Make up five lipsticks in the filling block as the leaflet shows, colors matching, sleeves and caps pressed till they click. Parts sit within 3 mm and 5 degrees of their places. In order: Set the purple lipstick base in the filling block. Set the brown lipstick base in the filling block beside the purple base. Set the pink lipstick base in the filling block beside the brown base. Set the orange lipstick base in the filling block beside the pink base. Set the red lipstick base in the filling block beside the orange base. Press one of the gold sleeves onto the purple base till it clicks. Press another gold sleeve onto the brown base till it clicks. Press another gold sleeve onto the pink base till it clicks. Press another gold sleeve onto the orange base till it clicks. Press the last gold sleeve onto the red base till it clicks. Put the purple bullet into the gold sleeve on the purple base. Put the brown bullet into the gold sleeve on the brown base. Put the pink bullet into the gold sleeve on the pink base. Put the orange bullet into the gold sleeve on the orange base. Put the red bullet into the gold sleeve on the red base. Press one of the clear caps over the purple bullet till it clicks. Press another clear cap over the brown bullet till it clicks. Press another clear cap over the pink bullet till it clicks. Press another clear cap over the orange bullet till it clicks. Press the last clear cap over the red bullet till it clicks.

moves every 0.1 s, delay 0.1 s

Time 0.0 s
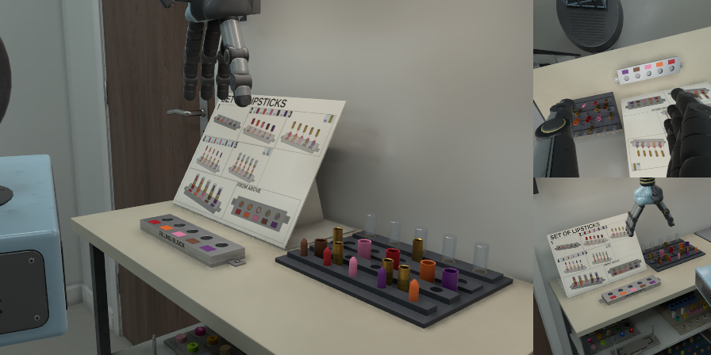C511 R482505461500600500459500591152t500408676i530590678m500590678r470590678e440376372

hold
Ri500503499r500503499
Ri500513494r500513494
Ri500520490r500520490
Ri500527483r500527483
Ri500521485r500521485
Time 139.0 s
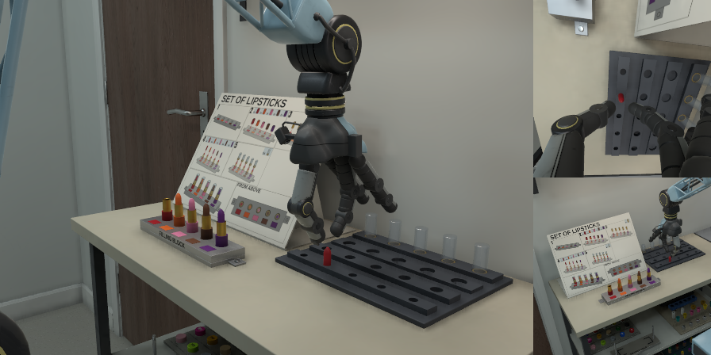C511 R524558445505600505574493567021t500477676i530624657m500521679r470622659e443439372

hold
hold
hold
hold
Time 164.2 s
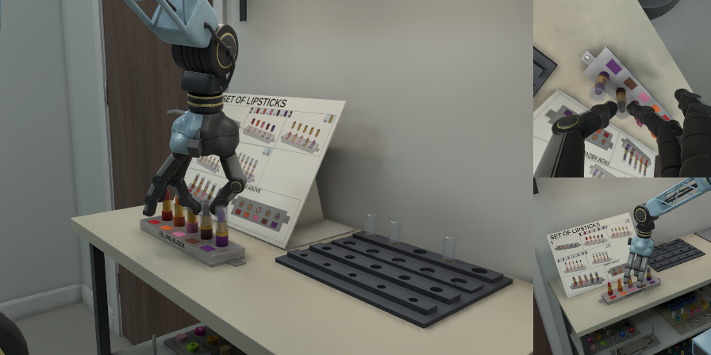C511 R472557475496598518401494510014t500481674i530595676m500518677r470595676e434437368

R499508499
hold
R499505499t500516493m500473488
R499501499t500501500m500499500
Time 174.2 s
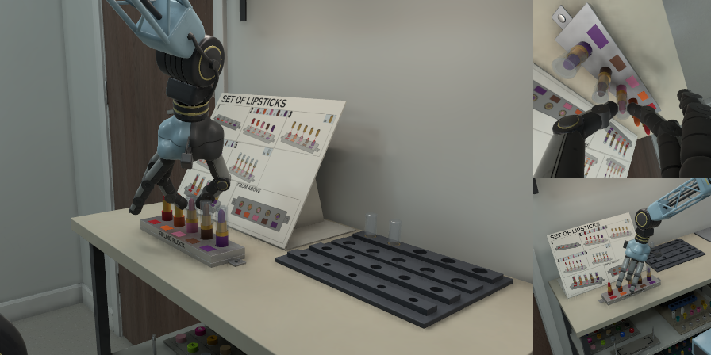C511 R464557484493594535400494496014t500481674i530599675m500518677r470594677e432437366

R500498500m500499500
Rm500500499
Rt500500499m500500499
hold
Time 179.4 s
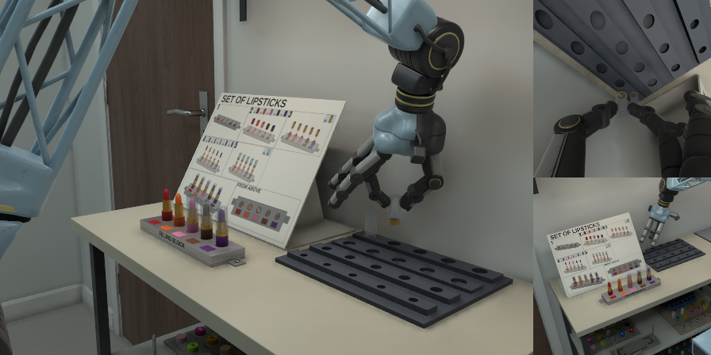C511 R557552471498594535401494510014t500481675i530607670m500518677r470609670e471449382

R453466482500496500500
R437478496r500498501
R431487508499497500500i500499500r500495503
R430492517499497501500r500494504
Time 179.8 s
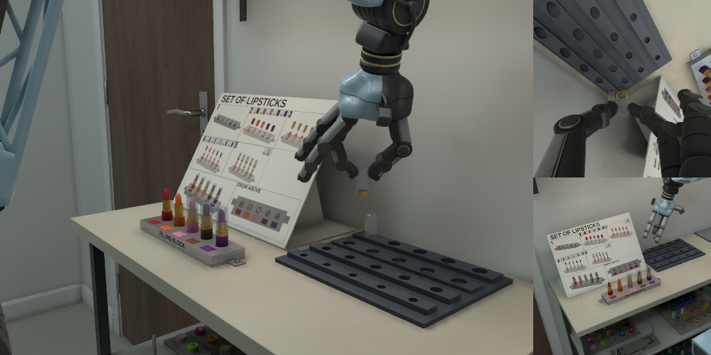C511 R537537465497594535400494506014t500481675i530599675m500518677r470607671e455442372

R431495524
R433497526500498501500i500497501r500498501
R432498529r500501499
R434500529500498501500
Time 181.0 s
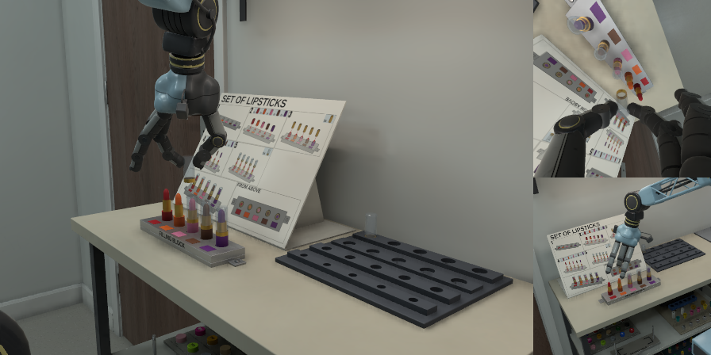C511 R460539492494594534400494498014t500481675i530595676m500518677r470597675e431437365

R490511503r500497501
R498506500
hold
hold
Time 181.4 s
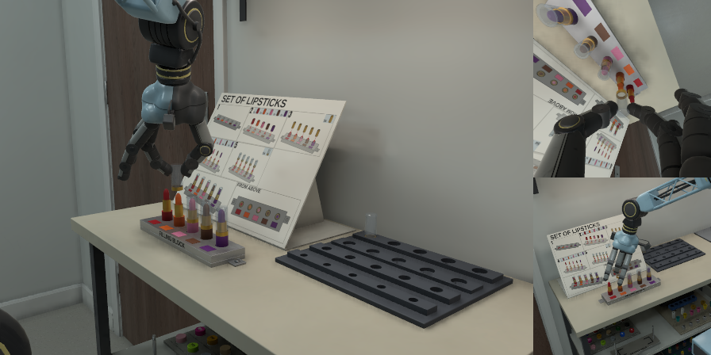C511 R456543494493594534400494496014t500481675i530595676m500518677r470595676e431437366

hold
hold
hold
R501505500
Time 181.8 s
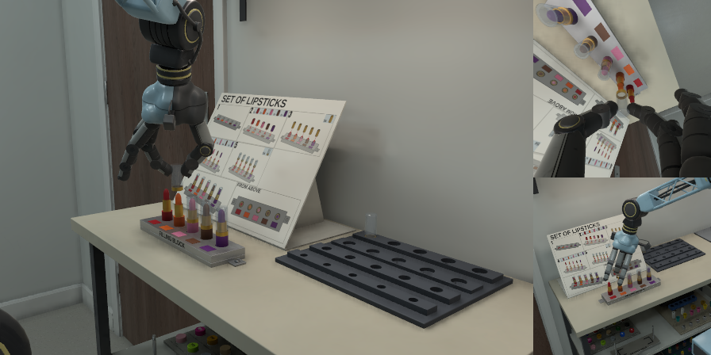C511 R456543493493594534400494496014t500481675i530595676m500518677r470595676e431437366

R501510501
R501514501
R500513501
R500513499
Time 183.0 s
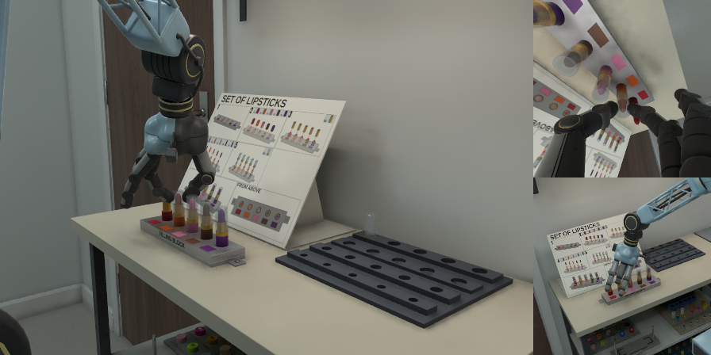C511 R456556494493593535400494496014t500482674i530595676m500519677r470595676e435438371

hold
hold
R499504500t500516493m500473488
R499498500t500499500m500499500
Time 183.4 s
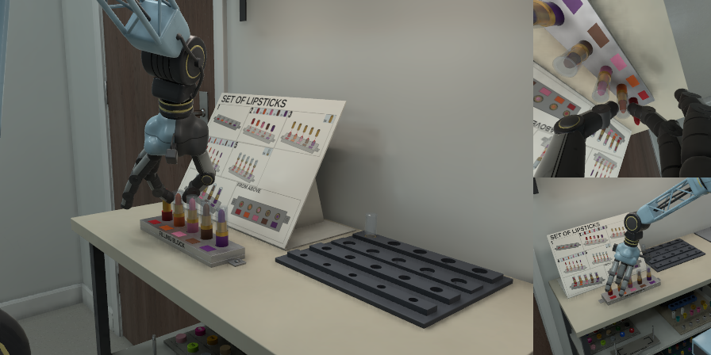C511 R457556494493593535400494496014t500482674i530595676m500519677r470595676e435438371

R500497500m500499500
R500498500499500500500m500499500
R500499500t500500499m500499500
Rm500500499
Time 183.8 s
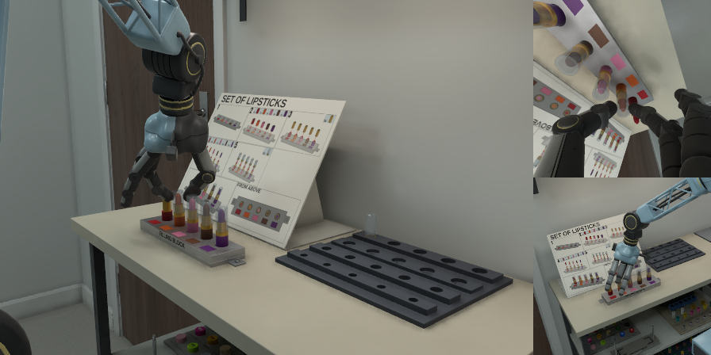C511 R456556494493594534400494496018t500479675i530595676m500521678r470595676e434438371

Rt500497499m500503499
Rt500497500
hold
Rt500497501i500511494m500501501r500511494
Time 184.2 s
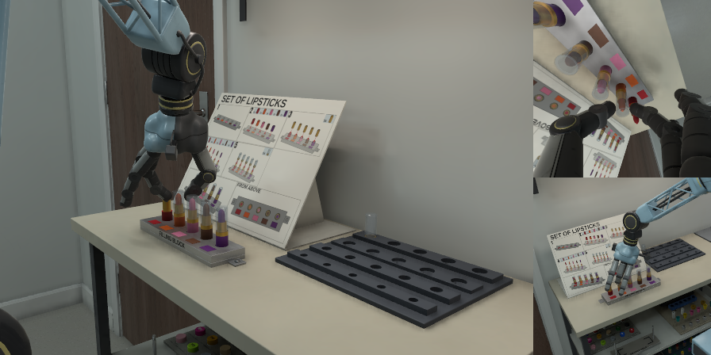C511 R456555494493594534400494496023t500477674i530595676m500523677r470595676e434438371

Rt500497501i500519490m500501501r500519489
Rt500497501i500520488m500501501r500520488
R500495500i500515489r500518488
R500480500t500498501i500506495m500501500r500512491
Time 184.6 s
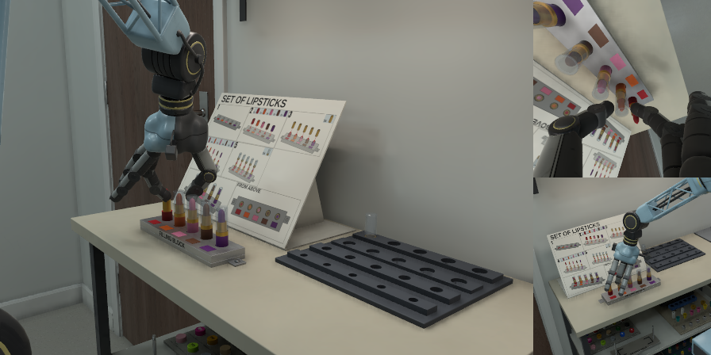C511 R456555494493594534400494496027t500474675i530614666m500525678r470613666e434438371

R502468498500503500500i500506495r500508494
R505468492498511500500i500506495
R509476485496520501500r500502498
R512480480494527502500
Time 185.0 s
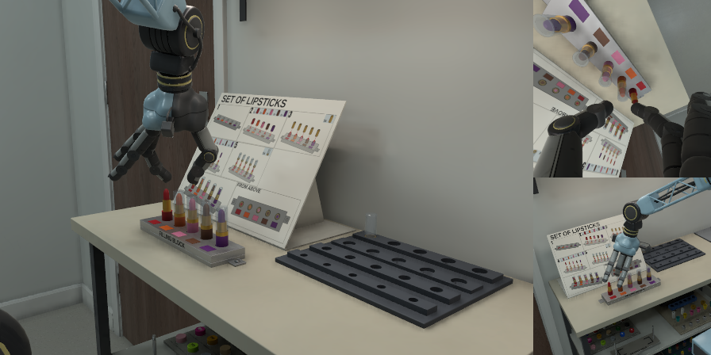C511 R458545492496594533400494506030t500473676i530616665m500525678r470624657e431437367

R515480477494531502500i500505496r500501499
R517482476493532502500
R518484476493533503500i500505496r500505496
R520487475493533504500i500505496r500503497
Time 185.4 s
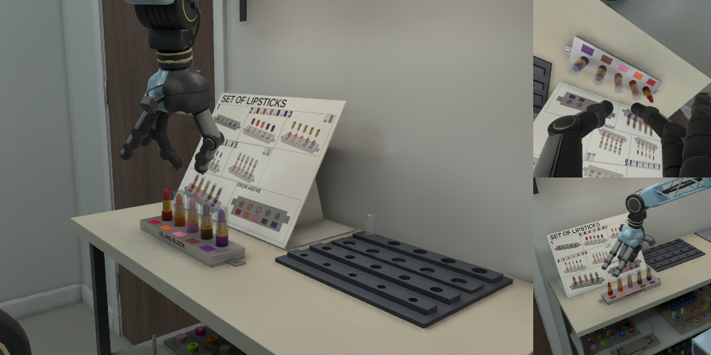C511 R464537483505597525412493547030t500473676i530620662m500525678r470623659e427437361

R521489475494533504500i500505496r500501499
R522491474495533504500
R524493475495533505500
R525495475496533506500
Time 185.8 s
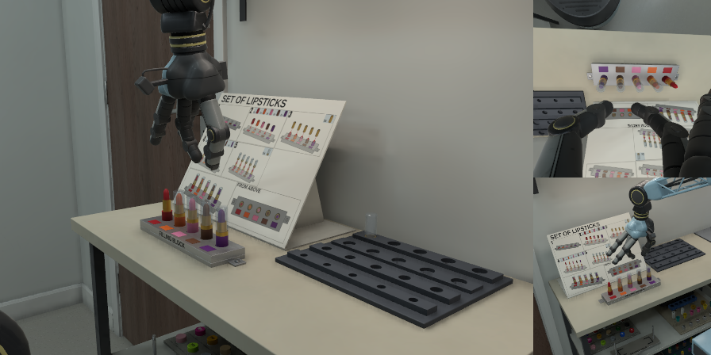C511 R473533472509599514443493582030t500473676i530624658m500525678r470625657e426437359

R526496476497533506500
R526498475498533506500
R527499476498532507500
R528501477499532507500
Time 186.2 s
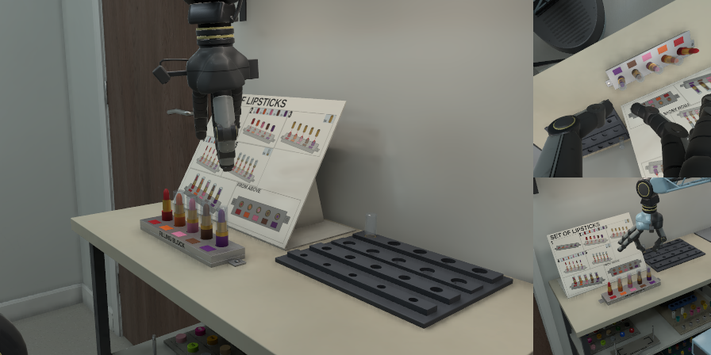C511 R483531463505600508485493599030t500473676i530625657m500525678r470625657e426437358

R529502478500533506500
R529503478501533506500
R530505479501532506500
R531506480502532506500
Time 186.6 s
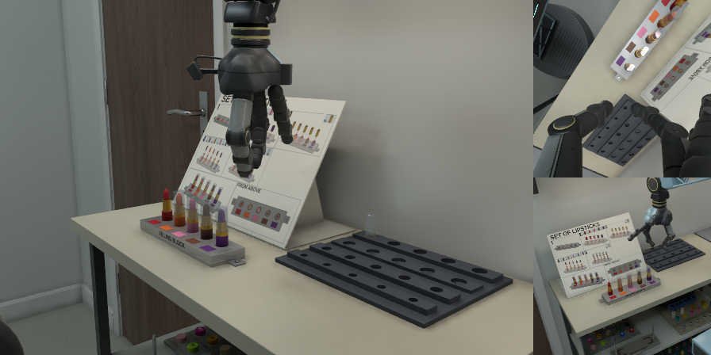C511 R495532454498600508531493595030t500473676i530625657m500525678r470625657e429437359

R531507481503533506500
R531508483504533505500
R532510485505533504500
R532511488505532503500
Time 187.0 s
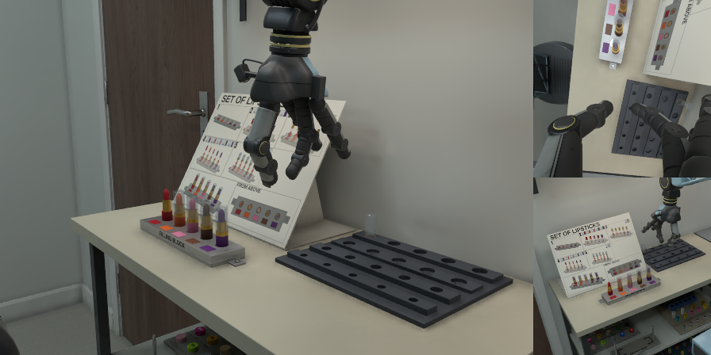C511 R508535447495599514570494571030t500473676i530625657m500525678r470625657e432437360

R532512490506533503500
R532513494506532503500
R532513497506533502500
R532514503506533501500
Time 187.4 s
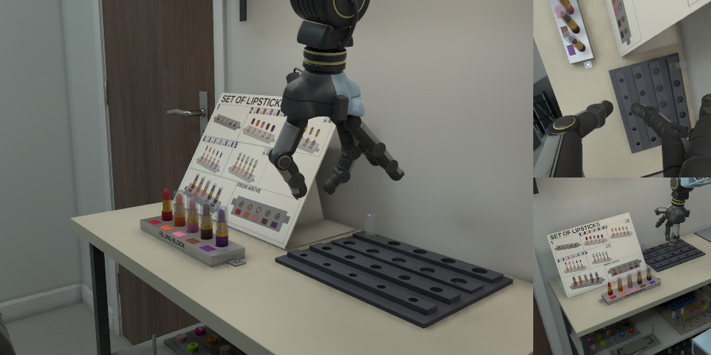C511 R521540444498597523595495532030t500473676i530625657m500525678r470625657e435437361

R530514507506533500500
R528514512507532498500
R526514516507532497500
R523513520506532497500
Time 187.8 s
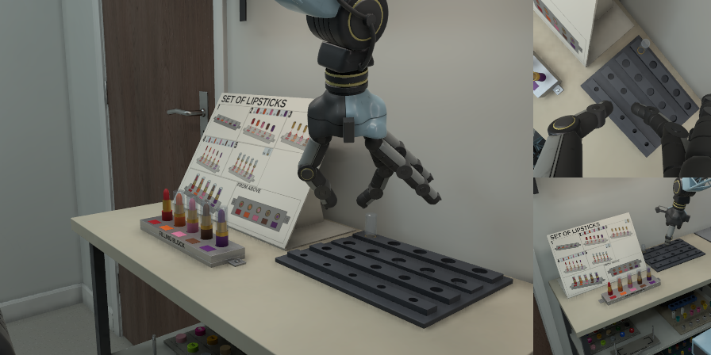C511 R533546448509595530599494486030t500473676i530625657m500525678r470625657e440438363

R520512523506531497500
R515510524505528496500
R512508523505525496500
R511507524504522496500
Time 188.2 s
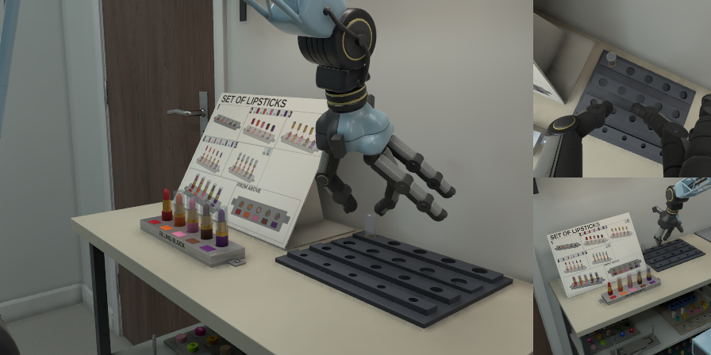C511 R540550456523593530587494451030t500473676i530625657m500525678r470625657e444439368

R512508528503519496500
R512508532502515497500
R512507534
R511506531501503499500
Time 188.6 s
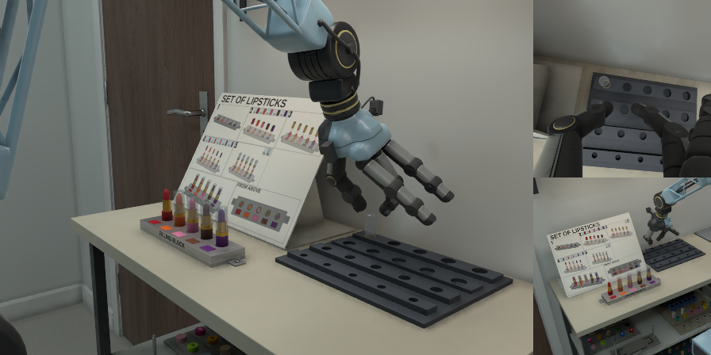C511 R546553468535590526569494428030t500473676i530625657m500525678r470625657e448440375

R509505526
R505503519
R503502511
R501500506
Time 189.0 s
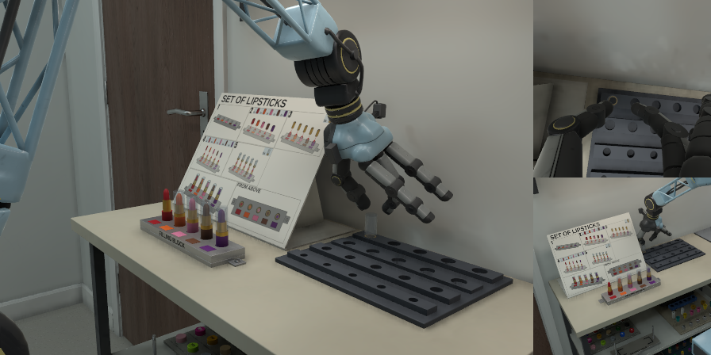C511 R549555477535590526568494427030t500473676i530625657m500525678r470625657e453443383

hold
hold
hold
hold
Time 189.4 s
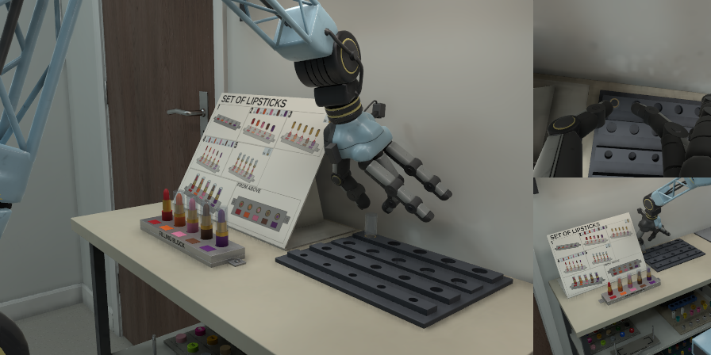C511 R549555479536590526568494427030t500473676i530625657m500525678r470625657e453444384

hold
R498502507
R497505513
R497510512
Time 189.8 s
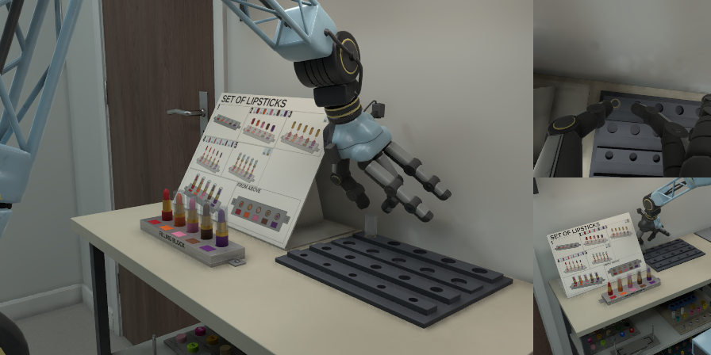C511 R548556480536590526568494427030t500473676i530625657m500525678r470625657e453444385

R499513504
R500515500
R500515500t500502500m500499500
R500512500t500505500m500496500
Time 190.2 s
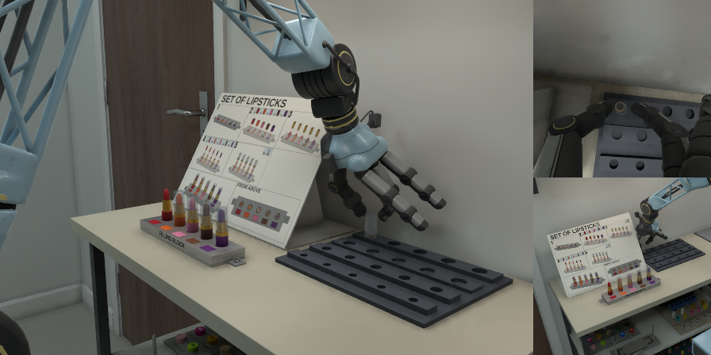C511 R548561483536590526568494427030t500473676i530625657m500525678r470625657e455445388

R500507499
R500503499t500505500m500496500
Rt500505500m500496500
Rt500505500m500496500
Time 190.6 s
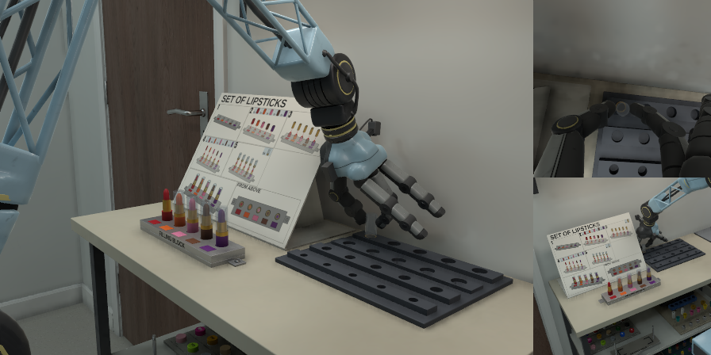C511 R548564482536590526568494427022t500477676i530625657m500522678r470625657e456446389

Rt500505498i500499501m500492497
Rt500518492i500495504m500472487r500496504
Rt500529485i500493506m500456475r500493506
Rt500533482i500493506m500452470r500493506
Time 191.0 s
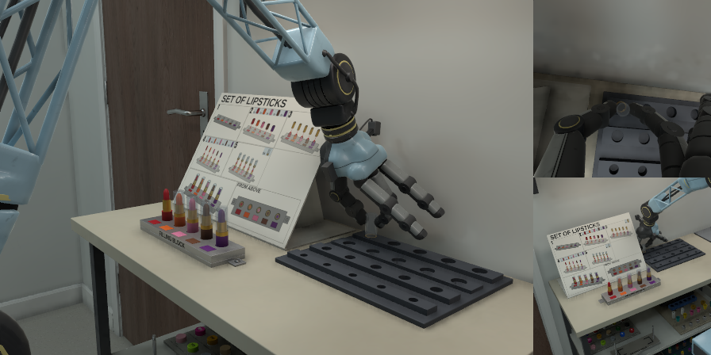C511 R548564482536590526568494427015t500480675i530622659m500519677r470623659e456446389

R500492500i500492506r500492506
R501480500i500492506r500492506
R500472493i500492506r500492506
R498477482i500492505r500492505
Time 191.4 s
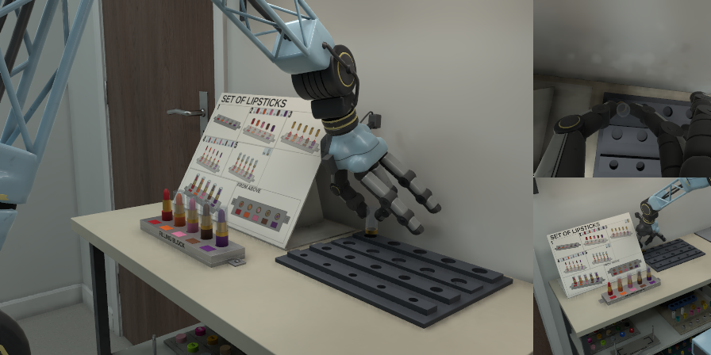C511 R548559482536590526568494427014t500481675i530613667m500519677r470613667e455445388

R491480472i500492505r500493505
R482479467
R471475470499499500500i500494504r500496502
R461474478499497500500i500495503r500501499
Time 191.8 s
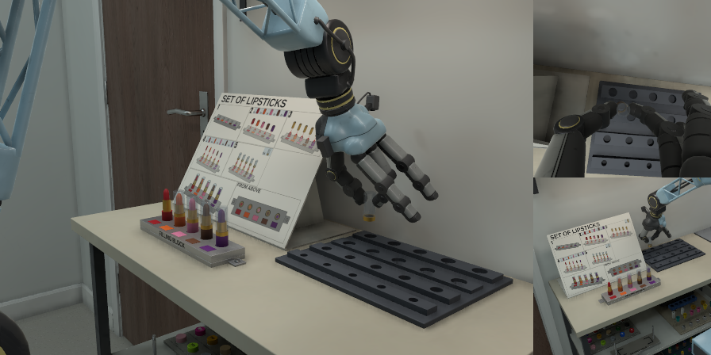C511 R543550471536589526568494427014t500481675i530604672m500519677r470606672e448441378

R453476489499494500500
R447479498500489500500i500499500r500498501
R446483506500485501500
R447485512499483501500i500499500
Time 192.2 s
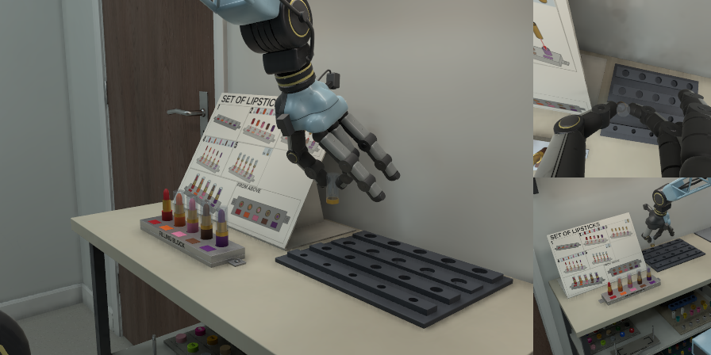C511 R527542467534589529574493433014t500481675i530600675m500519677r470606671e435437364

R447487516499481501500i500497501r500497502
R447489518500479501500
R449491520500478501500i500496501
R449492523500477501500i500497501r500500499
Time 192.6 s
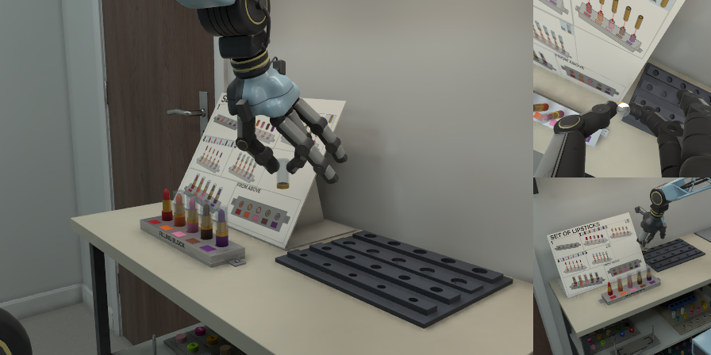C511 R506537471526590536588493453014t500481675i530597675m500519677r470602674e427436356

R449494525500477501500
R450496525500478501500r500500499
R451498527500479501500r500496502
R451500528500480501500r500494503
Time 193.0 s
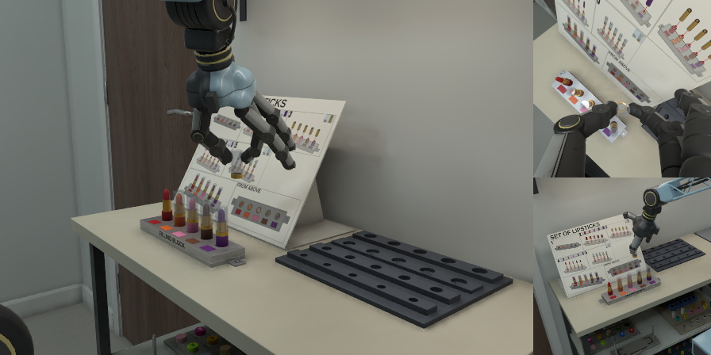C511 R483534481513590542599493486014t500481675i530595676m500519677r470601674e425436354

R451503529500481501500
R452506530501483501500
R455509530501486501500
R458511529501490501500
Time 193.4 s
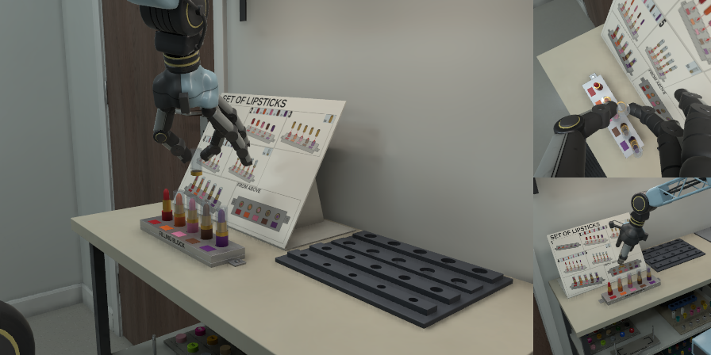C511 R463535493501590544599493510014t500481675i530595676m500519677r470595676e426437358

R465513526500495500500
R473515520500498500500
R483512513
R491509506
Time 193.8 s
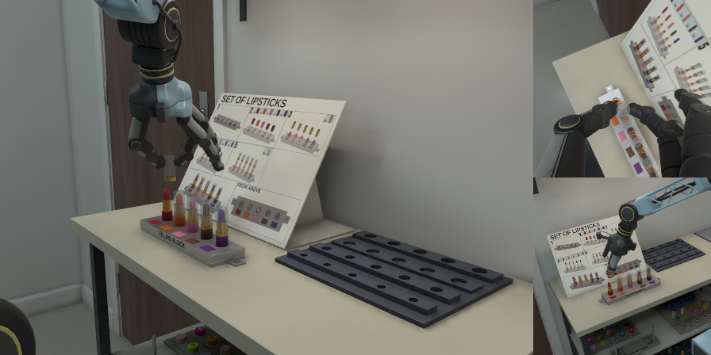C511 R450541502499590544598493517014t500481675i530595676m500519677r470595676e428437365

R497504502
R500502500
hold
hold
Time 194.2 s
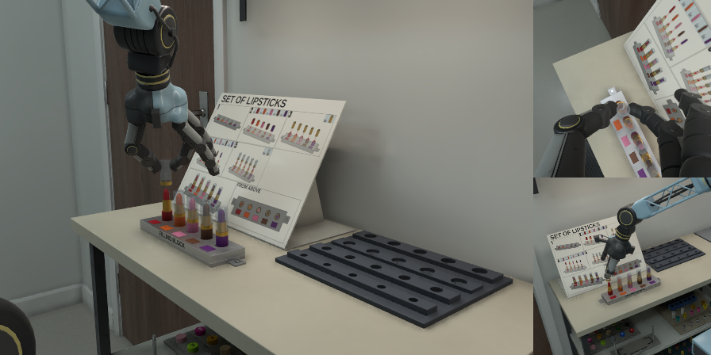C511 R448543503498590544598493517014t500481675i530595676m500519677r470595676e429437367

hold
hold
R500505500
R499510500
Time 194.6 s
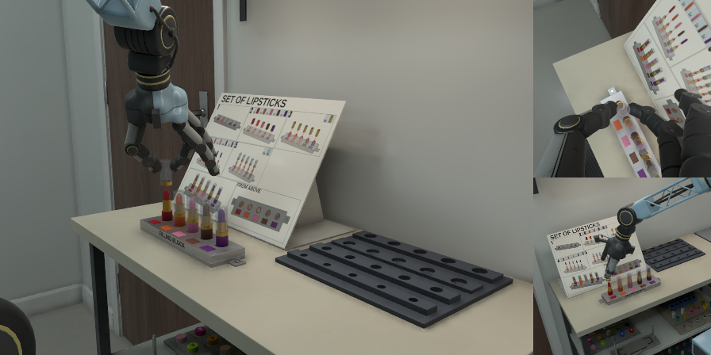C511 R448543503498590544598493517014t500481675i530595676m500519677r470595676e429437367

R499515500
R499515500
R500514499
R500512499
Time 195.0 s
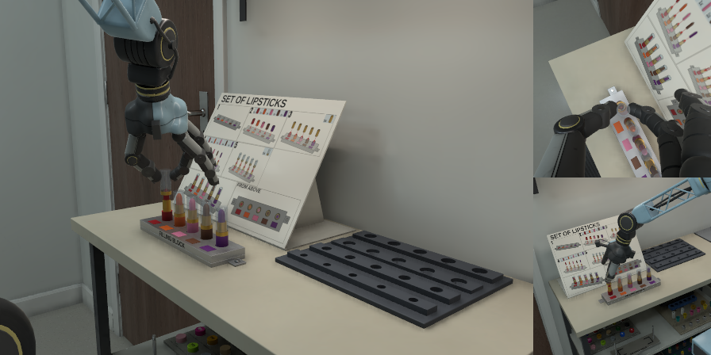C511 R448548503498590544598494517014t500481675i530594676m500519677r470595676e430438369

R500513500
R500515500
R500517500
R500516499
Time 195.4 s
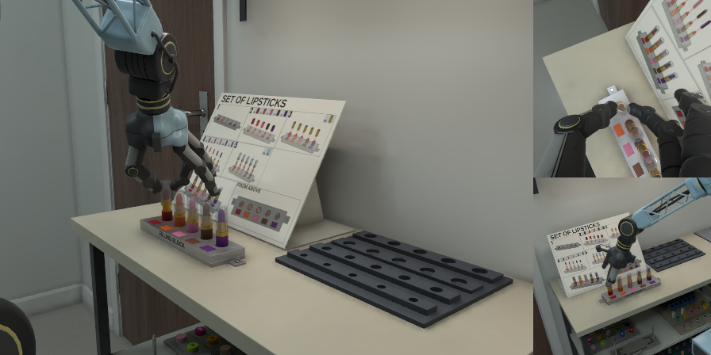C511 R448554503498590544598494517014t500481675i530595676m500519677r470595676e431438372

R500515500
R500513499
R500514499
hold
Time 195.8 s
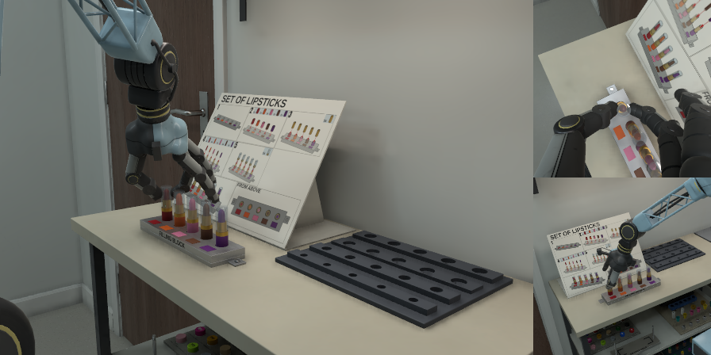C511 R448557503498589545598493517014t500482674i530594676m500519677r470595676e432438373

hold
hold
hold
R500505500t500521491m500466484
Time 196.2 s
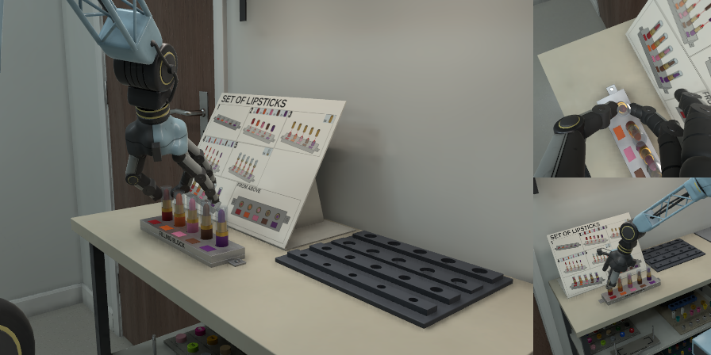C511 R448557503499589545598493517014t500482674i530594676m500519676r470595676e431438373

R500499500t500505498m500491497
R500498500t500499500m500499500
Rm500499500
Rm500499500
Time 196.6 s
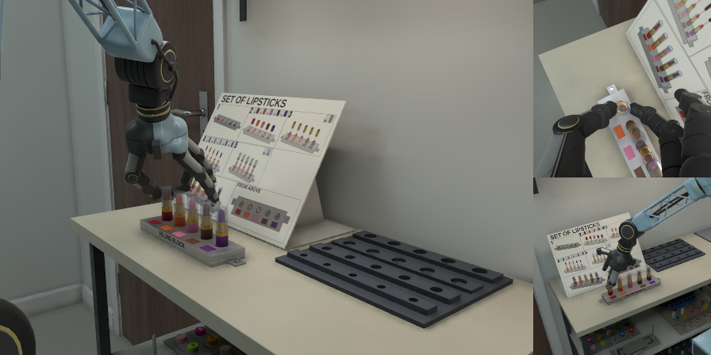C511 R448556503498590544598493517018t500480675i530594676m500521677r470595676e431438373

Rt500500499m500500499
Rt500498499m500502499
Rt500497499m500502499
R501499500m500502500
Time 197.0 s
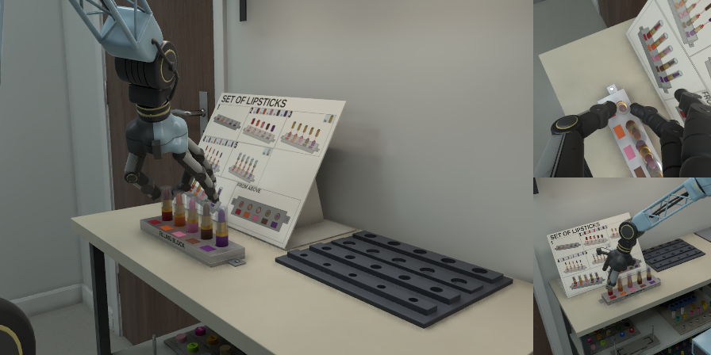C511 R448556503498590544598493517021t500478674i530594676m500523677r470595676e431438373

R501489500t500498500i500506497r500505497
R500475500t500496501i500517491m500502501r500517491
R498463491t500492502i500520489m500506501r500517490
R497460480t500489502i500519488m500509501r500516490
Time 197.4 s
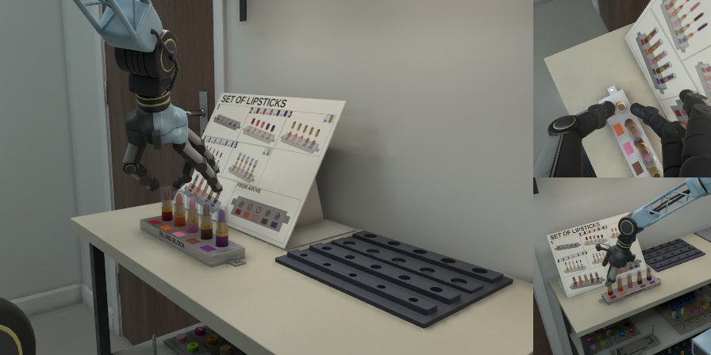C511 R448550503498590544598493517026t500475674i530605671m500525677r470606671e431438371

R495465469i500514490r500513490
R494476465i500509493r500511491
R494489468i500505495r500508494
R496496475
